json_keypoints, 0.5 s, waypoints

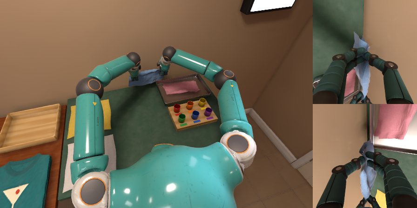R 714 -162 1031, 55 2 -83, -83 -2 -55, 0, tips 0 -7 144, 12 9 146, -12 10 146. L 713 20 1029, 54 0 -84, 84 1 54, 0, tips 0 6 143, 12 -7 146, -12 -7 145. Base. Camera -115 86 1685, 64 -16 -75, -26 -97 -1
{"right": {"points": [648.0, -163.8, 1131.6, 722.5, -161.6, 1037.0, 705.8, -162.0, 1026.0], "thumb": [0.0, -6.5, 143.9], "index": [11.5, 9.1, 145.8], "middle": [-11.5, 10.0, 145.8]}, "left": {"points": [648.3, 20.3, 1129.6, 721.6, 20.0, 1034.0, 704.8, 19.9, 1023.2], "thumb": [0.0, 5.7, 143.4], "index": [11.5, -7.1, 146.0], "middle": [-11.5, -7.4, 145.0]}, "base": [0.0, 0.0, 0.000]}

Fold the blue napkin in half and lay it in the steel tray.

{"right": {"points": [648.0, -164.4, 1131.6, 722.6, -162.0, 1037.1, 705.6, -162.4, 1025.9], "thumb": [0.0, 0.6, 140.7], "index": [11.5, 2.9, 143.5], "middle": [-11.5, 4.4, 143.5]}, "left": {"points": [648.1, 20.0, 1129.7, 721.4, 19.7, 1034.2, 704.6, 19.6, 1023.4], "thumb": [0.0, -0.4, 140.3], "index": [11.5, -0.5, 143.2], "middle": [-11.5, -4.2, 143.6]}, "base": [-3.8, -76.2, 0.000]}
